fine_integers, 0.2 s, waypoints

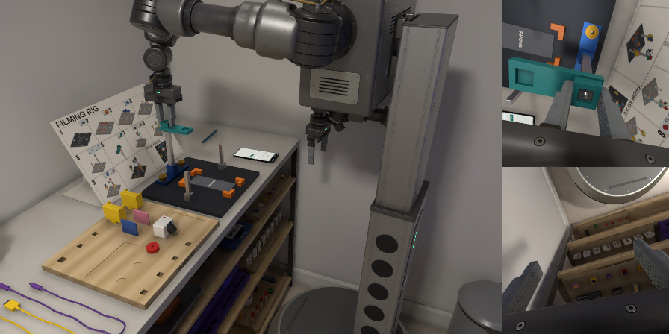R 226 -222 26, 0 0 -100, 0 100 0, 110. L 605 148 214, 0 0 -100, 99 11 0, 29. Base. Camera -258 1043 703, 46 -75 -48, -86 -51 -2
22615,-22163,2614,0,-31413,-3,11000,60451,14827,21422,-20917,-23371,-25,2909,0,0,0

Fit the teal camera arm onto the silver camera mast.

22607,-22168,2613,0,-31415,-3,11000,60464,14824,21008,-20917,-23370,-31,17,9,2,0
